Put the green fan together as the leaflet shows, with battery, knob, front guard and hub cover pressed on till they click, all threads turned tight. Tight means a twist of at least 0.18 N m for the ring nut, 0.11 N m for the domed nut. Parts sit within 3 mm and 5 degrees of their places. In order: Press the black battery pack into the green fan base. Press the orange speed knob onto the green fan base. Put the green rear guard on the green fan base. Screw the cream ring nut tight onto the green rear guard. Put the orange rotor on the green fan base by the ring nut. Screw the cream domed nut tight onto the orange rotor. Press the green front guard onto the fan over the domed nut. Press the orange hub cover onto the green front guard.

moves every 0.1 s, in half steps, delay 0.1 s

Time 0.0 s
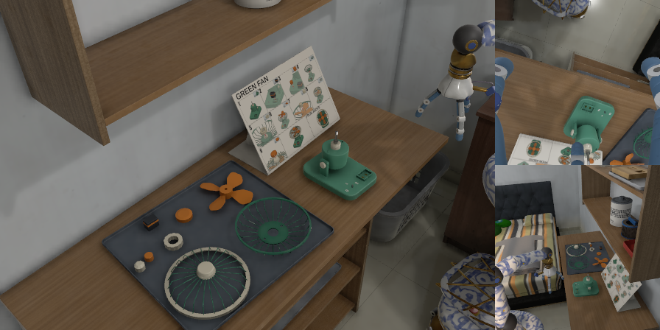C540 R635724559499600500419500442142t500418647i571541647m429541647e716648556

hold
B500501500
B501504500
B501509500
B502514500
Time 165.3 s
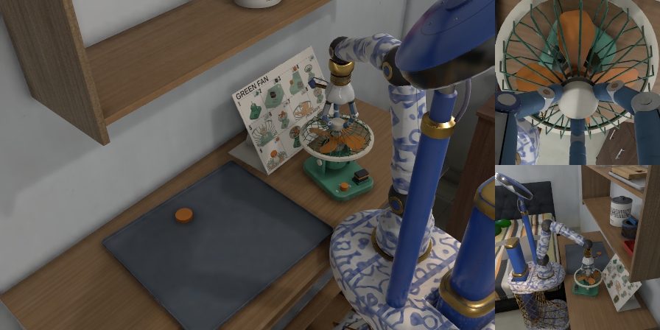C540 R561742584502600502587497550035t500475645i523513645m478513645e583651510

R500526500t500523489i471483482m529483482
R500526500
hold
hold
R500514500
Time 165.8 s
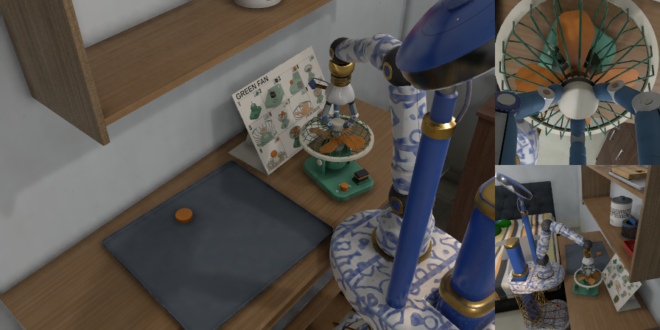C540 R561742584502600502587497550035t500475645i523514645m478513645e583651510

R500506500
R500498500
R500492500
R500490500
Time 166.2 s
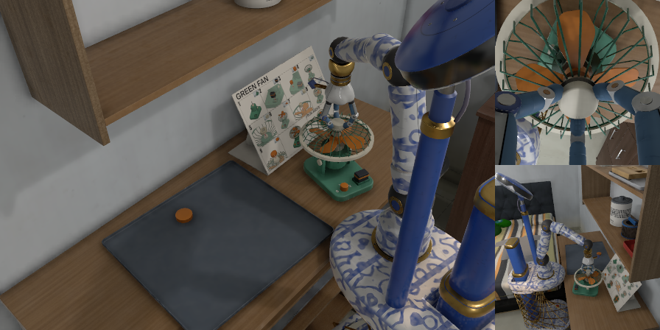C540 R561742584502600502587498550035t500475645i523513645m478513645e583651510

R500490500
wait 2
R500492500t500512495i484491493m516491492
Rt500501500i499500500m501500500
Rt500499500i501500500m499500500
R500492500t500499500i501501500m499501500
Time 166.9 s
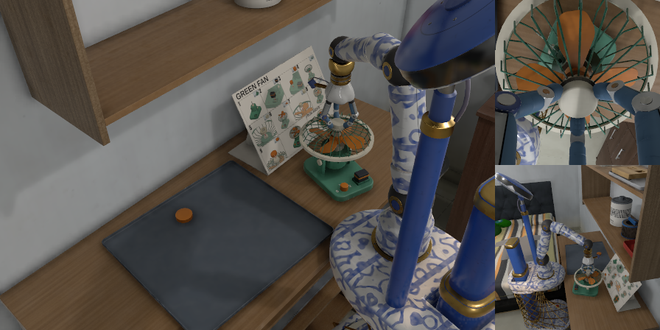C540 R561741584502600502587498550038t500473646i524514646m477514646e583651510

R498482498t500498499i501501499m499501499
R492470495t500498499i502501499m498501499
R467464485t500491500i508504500m492505500
R438466475t500487501i511506501m489506501
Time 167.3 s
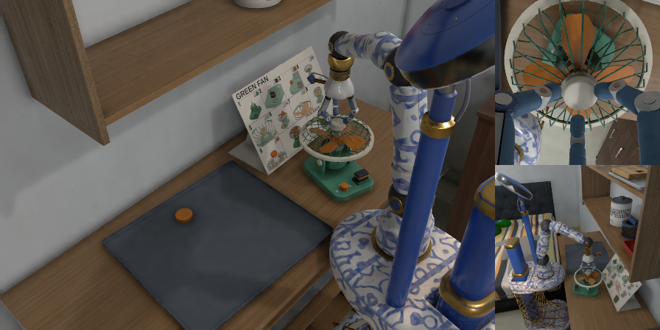C540 R560736583502600502587497550042t500471645i525515645m475515645e584651508

R407482465m490506501
R386500457t500493501
R378516452
R376524450
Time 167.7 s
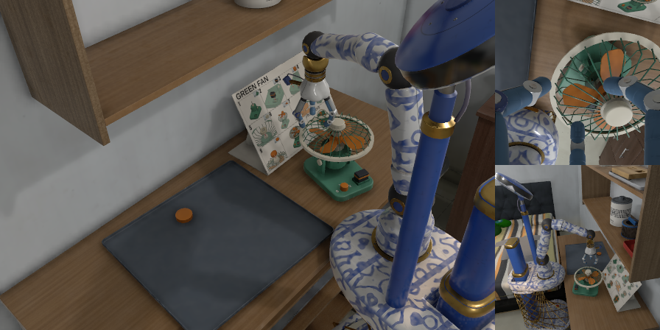C540 R538734575502600502587497550065t500459646i535520646m465521646e580651507

R378530452498500502500
R378534454
R378538454
R380542451
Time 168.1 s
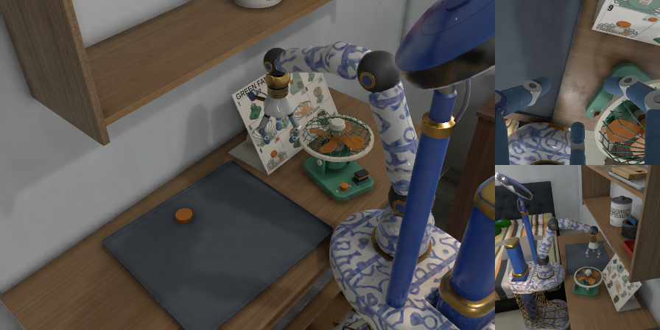C540 R511740565502600501587498550066t500458647i536521646m464521646e569655510

R380546453
R382548455
R382550455
R384552455
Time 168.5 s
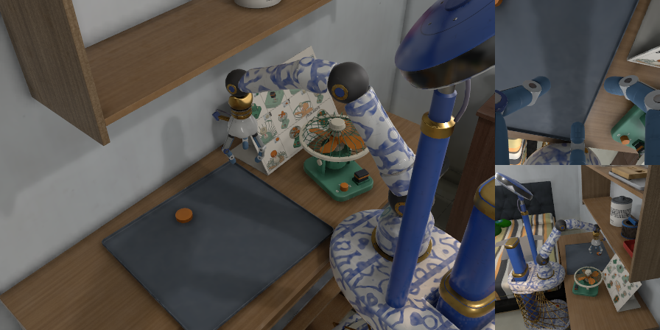C540 R485750555502600501587498549067t500458647i536521646m464521646e553663513

R384556455
R384560457
R386564457
R390568459500498504500
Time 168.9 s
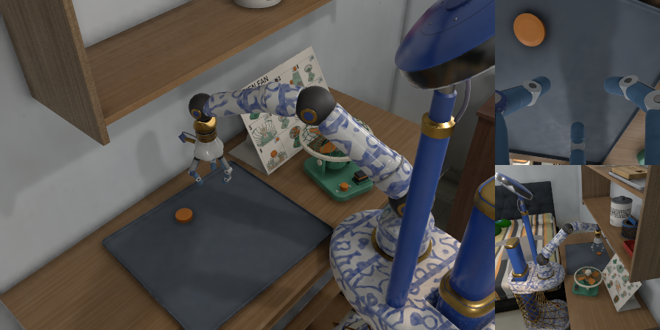C540 R460762545502600500587498549067t500458647i536521646m464521646e534679513

R403570466
R422570472
R449560484
R473548494500500504500
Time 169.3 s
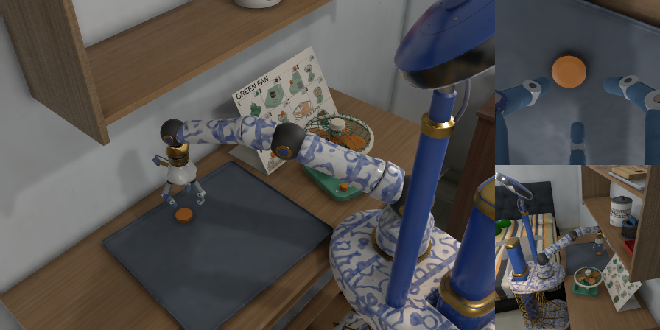C540 R441777538501600500587499550067t500458647i536521646m464521646e518704512

R490532499
R498520500
hold
hold
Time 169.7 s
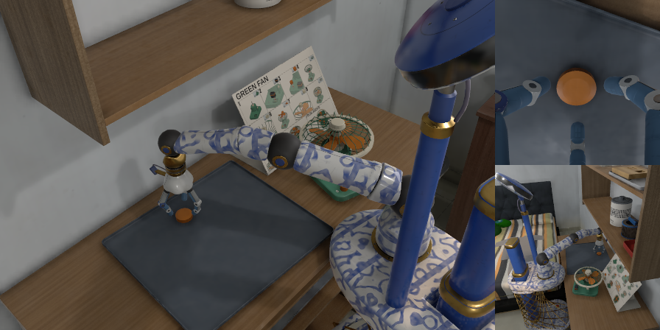C540 R439784537500600500587500550067t500458647i536521646m464521646e516712512

hold
hold
R500510500
R500518498
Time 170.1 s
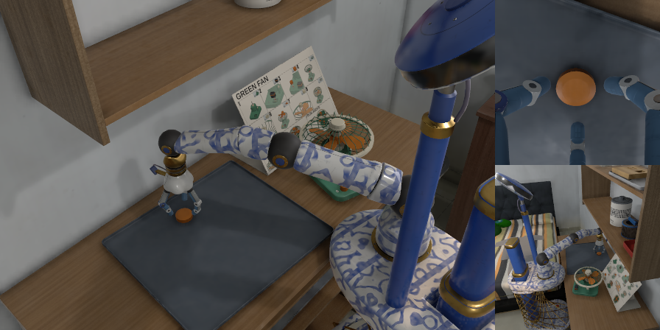C540 R439784538499600500587500550067t500458647i536521646m464521646e516711512

R498524498
R498524498
R500520500
R500514500
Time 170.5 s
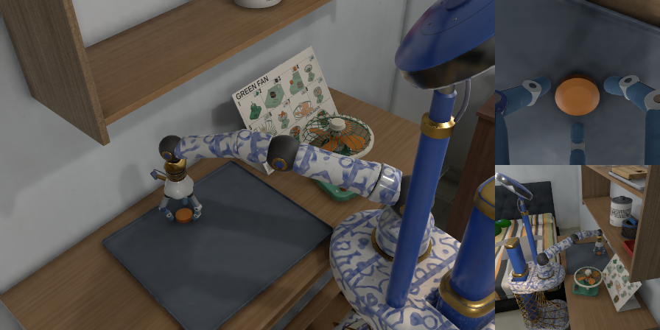C540 R438789537500600500587500550067t500458647i536521646m464521646e515714512

hold
R500502500
hold
hold
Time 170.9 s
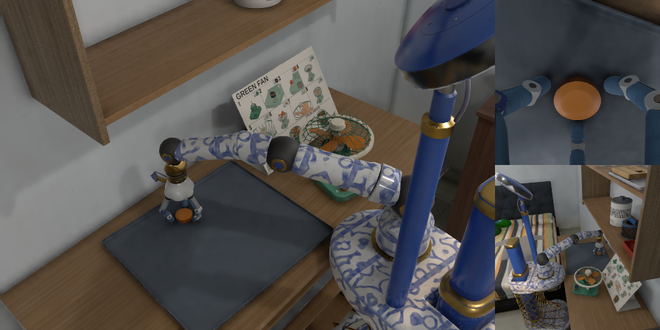C540 R438790537499600500587500550067t500458647i536521646m464521646e515714512

R500498500t500503500i498499500m502499500
R500496500t500508500i493496500m507496500
Rt500512500i490494500m510494500
Rt500505500i496498500m504497500
Rt500511497i486492496m514492496
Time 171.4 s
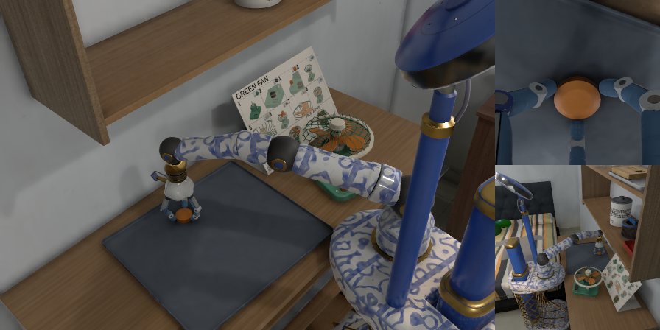C540 R438790537499600500587500550051t500467647i529517646m471517646e515714512

Rt500525489i469482483m531482483
Rt500538478i456474466m545474466
Rt500540476i455474463m545474463
Rt500533480i460477467m541476467
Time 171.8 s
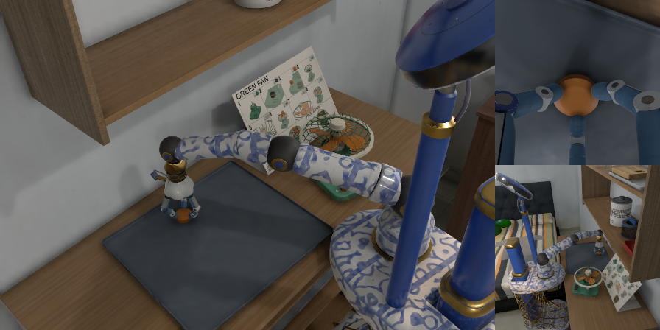C540 R438789537499600500587501550037t500474644i523513644m477514644e515714512

Ri459477466m540476466
R502506500i460477467m537476468
R500500500t500480511i518513512m480513513
R502484500i519513513m479513513
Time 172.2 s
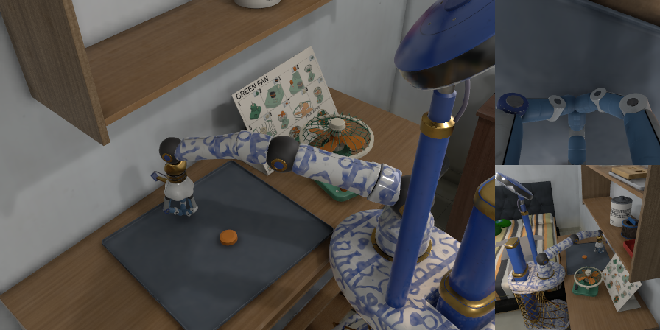C540 R438790537499600500587500550000t500492636i506501634m496501634e515714512

R502480500i518513511
R502486502
hold
hold
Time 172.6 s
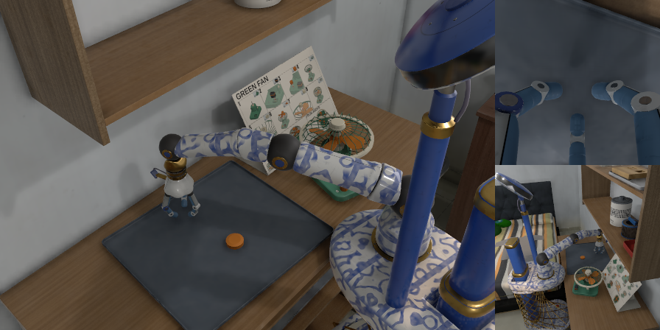C540 R439787538499600500587500550039t500472647i524514646m476514646e516713512

R502486498t500500499m501500500
R508472495t500495500i504503500m496502500
R529460482t500489500i509505500m491505500
R553454466t500487500i511506500m488507500
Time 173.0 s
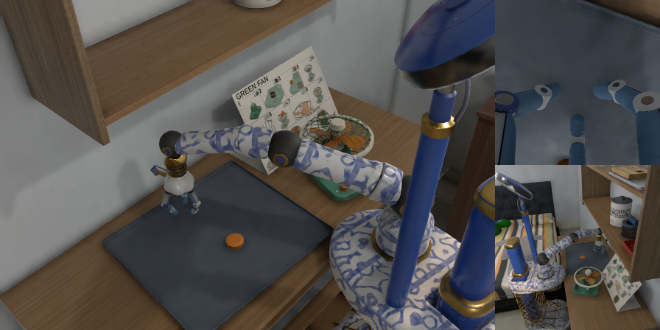C540 R440783537499600500587500550044t500470647i526515646m474515646e516710511

R580458449i509505500
R599472438m495503500
R609488431
R609498429
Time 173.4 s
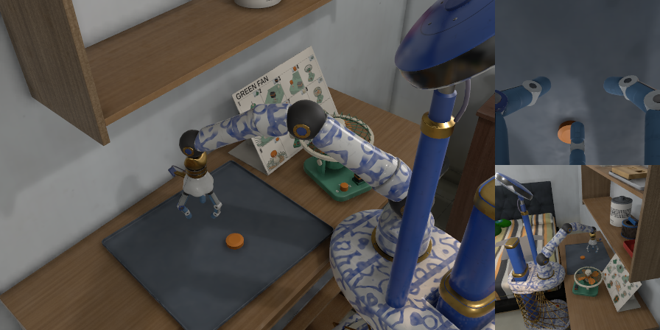C540 R457776525498600501587501550067t500459646i536521646m464521647e528683505

R595510436498502496500
R578522450
R552530468
R527532482
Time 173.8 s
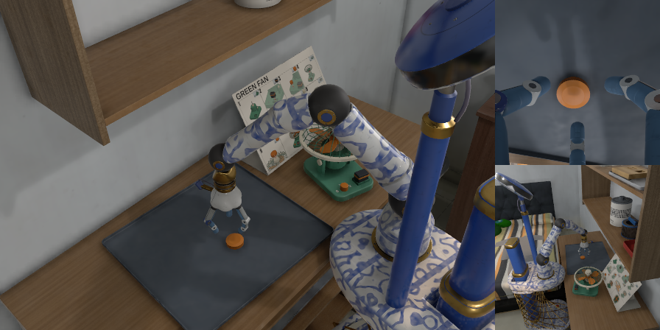C540 R476779512499600500587501549067t500458646i536521646m464521647e540668498

R509526493
R504518498
hold
R500502500
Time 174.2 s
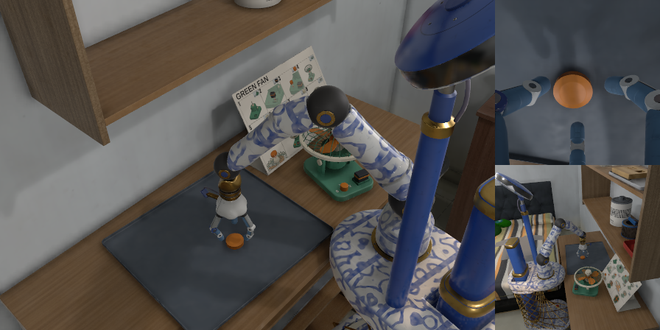C540 R478784510500600500587500549067t500458646i536521646m464521647e539668497

hold
hold
R500508496
R499518492
R501524492
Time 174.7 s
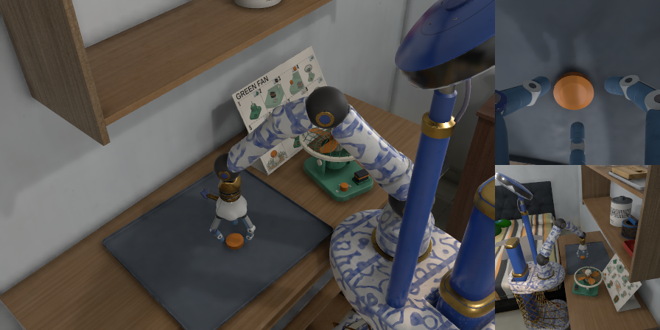C540 R478785510500600500587500549067t500458646i536521646m464521647e539669497

R502524494
R502520496
R500514498
R500508500
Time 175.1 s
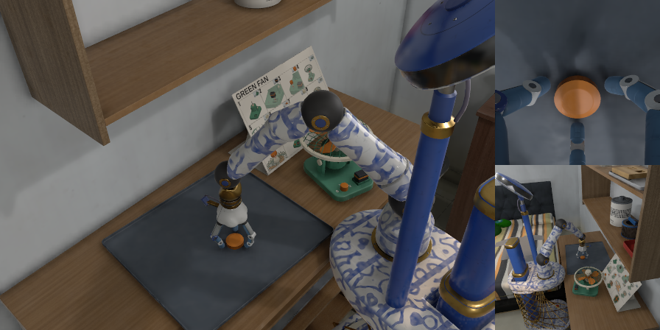C540 R478790509500600500587500549067t500458646i536521646m464521647e536671497

hold
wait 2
Rt500505500i495497500m505497500
Rt500511500i491495500m510494500
Rt500512500i490494500m510494500
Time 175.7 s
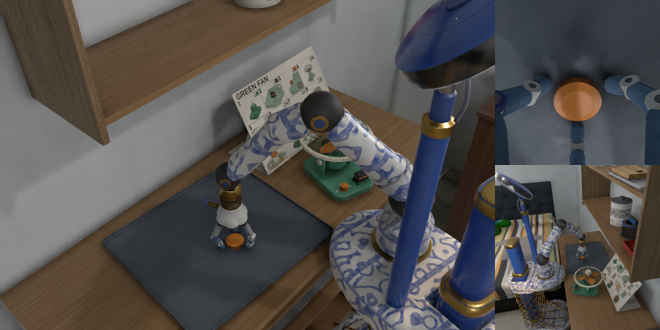C540 R478791509500600500587500549066t500459646i536521646m465520647e536671497

Rt500504499i495497499m505497499
Rt500517494i478487491m522487490
Rt500532484i461478475m539478474
Rt500540476i454474463m546474462
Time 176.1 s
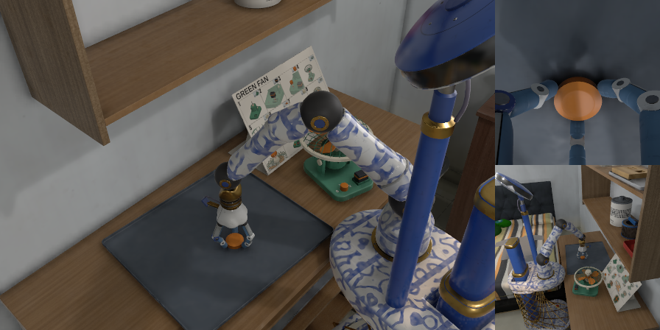C540 R478791509500600500587500549048t500468646i528516646m472516646e536671497

Rm545474463
R500490500t500538478
R500476502
R511456511i456473464
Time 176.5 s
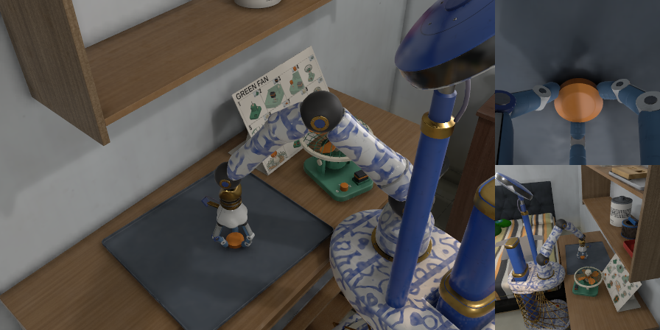C540 R478790509500600500587500549045t500471645i526516645m473516645e536671497

R530436526
R550422544
R567416561
R578418572
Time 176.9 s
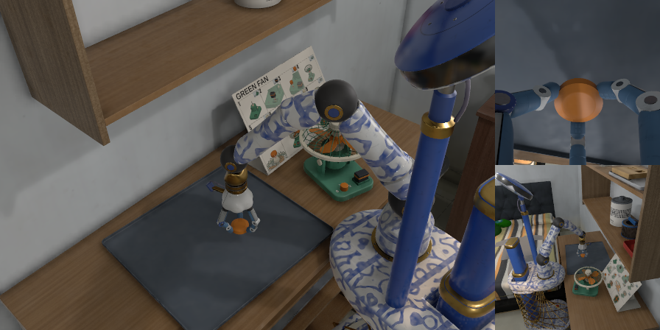C540 R484777514500600500587500550045t500471645i527516645m473516645e546663498

R582420578
R585424580
R587428581
R589432581
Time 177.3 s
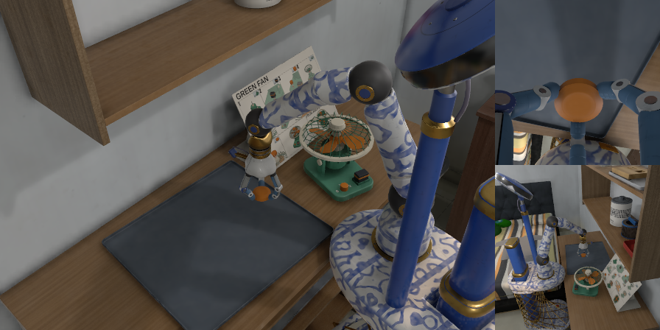C540 R502760530499600500587501549045t500471645i527516645m474516645e564654499

R589434583
R589438585
R591440585
R591442587
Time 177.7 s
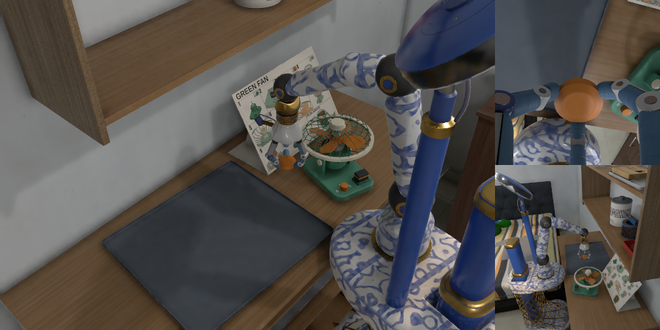C540 R521746548499600500587500549045t500471645i527516645m473516645e578650499

R593444589500500500500
R593450589
R595454589
R591464587
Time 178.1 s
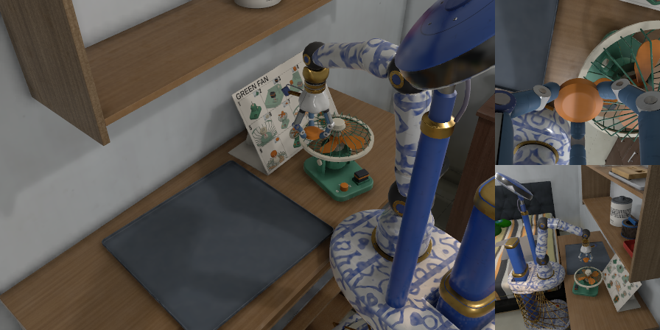C540 R542734566499600500587501549045t500471645i527516645m474516645e584649500

R580480578
R561500559
R537520535
R517526517
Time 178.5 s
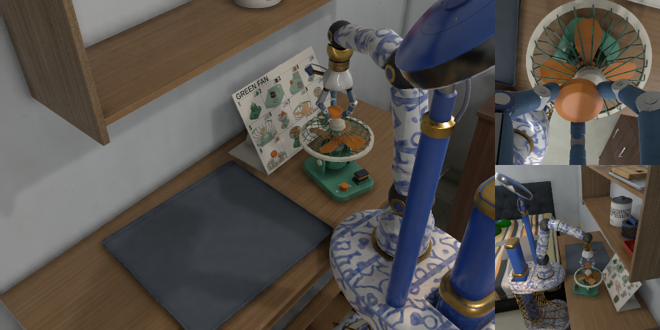C540 R559729582499600499587501549045t500471645i527516645m474516645e583650506

R506522506
R500514500
R500506498
hold
